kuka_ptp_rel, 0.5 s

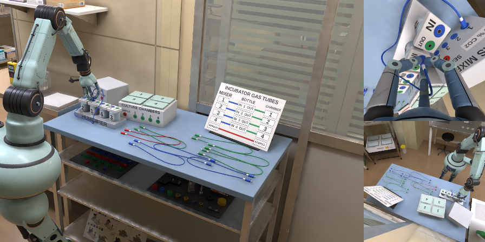R joints -30 27 108 -18 27 32, 478 251 126, 27 5 -96, 94 21 28, 8, tips 0 -15 146, 8 3 145, -11 5 146. Torso joints 313. Base. Camera -603 -1427 897, 67 62 -42, 69 -72 5

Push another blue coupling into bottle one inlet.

PTP_REL {A1 0.04, A2 0.19, A3 -0.13, A4 0.02, A5 -0.04, A6 -0.05}
GRIP(29.1)
SET_thumb({thumb_x 0.0, thumb_y -16.6, thumb_z 6.1})
SET_index({index_x 23.5, index_y 14.4, index_z 10.2})
SET_middle({middle_x -22.6, middle_y 13.0, middle_z 9.4})
